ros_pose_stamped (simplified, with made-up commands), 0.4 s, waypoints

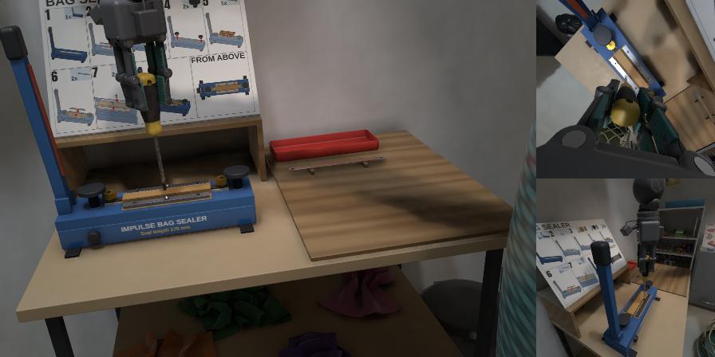R 776 -4 254, 0 -1 -100, -7 -100 1, 31. Base. Camera 80 422 435, 66 -64 -40, -72 -69 -7
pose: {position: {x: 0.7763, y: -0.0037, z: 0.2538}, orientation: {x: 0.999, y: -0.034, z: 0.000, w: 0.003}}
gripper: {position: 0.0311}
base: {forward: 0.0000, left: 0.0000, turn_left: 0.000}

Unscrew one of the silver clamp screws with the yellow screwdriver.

pose: {position: {x: 0.7773, y: -0.0029, z: 0.2532}, orientation: {x: 0.927, y: -0.375, z: -0.002, w: 0.004}}
gripper: {position: 0.0000}
